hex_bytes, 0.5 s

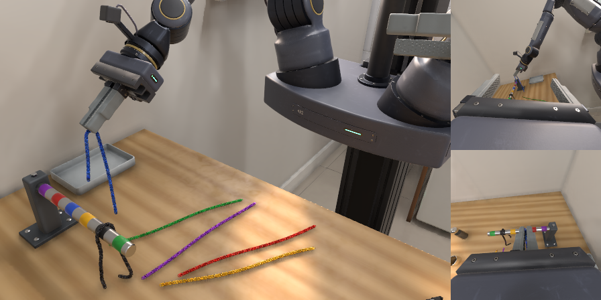R -210 278 536, -52 57 -64, -77 0 64, 4. L 213 126 465, -88 7 47, 45 44 78, 110. Camera 1313, 0 52 85, 100 0 0

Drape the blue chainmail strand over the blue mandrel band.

94876589081C8097F5FEC7FC7FE7F7800800800000
